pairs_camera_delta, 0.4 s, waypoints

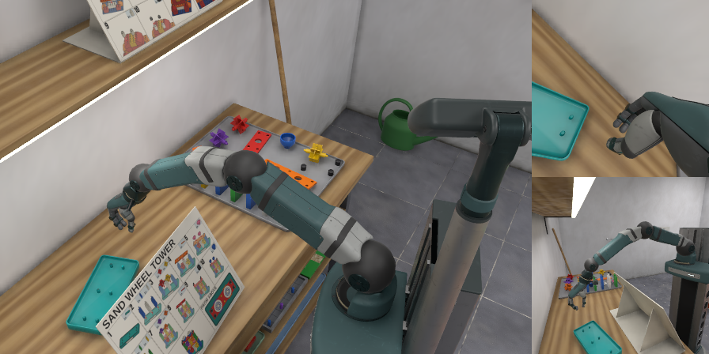R -410 145 1662, 8 79 61, -86 -25 45, 20, tips 15 29 124, 21 64 125, 4 65 125. Base. Camera 1332, 3 -75 -66

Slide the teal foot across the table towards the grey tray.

position x=-35 y=+73 z=-19 rotation rx=+0.1 ry=-3.8 rz=-4.1 grip=+1 thumb thumb_x=+0 thumb_y=-1 thumb_z=+0 index index_x=+0 index_y=+0 index_z=+0 middle middle_x=+0 middle_y=+0 middle_z=+0 | base forward=+0 left=+0 turn_left=+0.0
